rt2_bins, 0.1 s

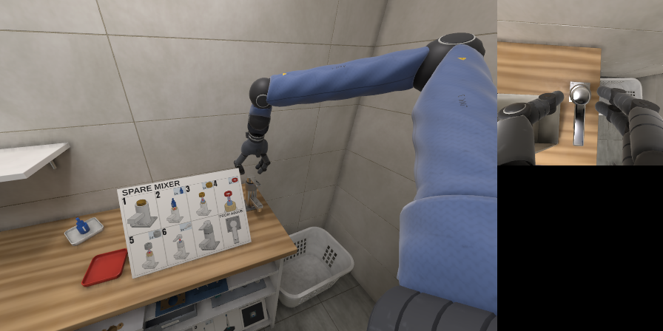R 747 -402 211, 31 -6 -95, -17 -98 0, 57, tips 0 -40 177, 15 39 178, -15 39 178. Base. Camera 134 -51 616, 77 -43 -48, -49 -87 0

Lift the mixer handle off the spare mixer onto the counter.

0 128 127 120 128 128 127 161 128 130 128 128 126 128 128 126 128 128 128 128
